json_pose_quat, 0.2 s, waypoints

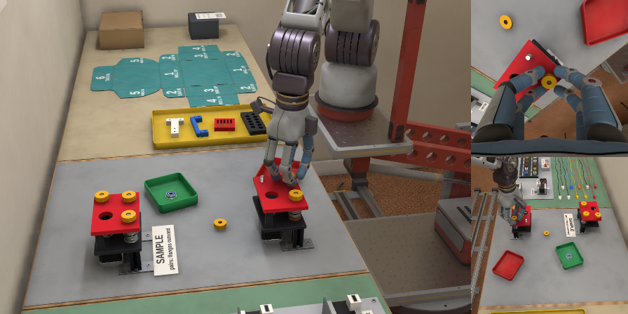R 586 464 919, 0 -1 -100, -71 -70 1, 13, tips 19 -14 147, 18 15 147, -18 15 146, -18 -15 147. Camera 839 1392 1502, -14 -86 -50, -99 16 0
{"arm": {"position": [0.586, 0.464, 0.919], "rotation": [0.006, 0.922, -0.386, 0.002], "gripper": 0.013, "thumb": [0.019, -0.014, 0.147], "index": [0.018, 0.015, 0.147], "middle": [-0.018, 0.015, 0.146], "ring": [-0.018, -0.015, 0.147]}}

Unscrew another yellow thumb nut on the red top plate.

{"arm": {"position": [0.587, 0.464, 0.918], "rotation": [0.006, 0.842, -0.539, 0.001], "thumb": [0.019, -0.014, 0.146], "index": [0.018, 0.014, 0.147], "middle": [-0.018, 0.014, 0.147], "ring": [-0.018, -0.014, 0.147]}}
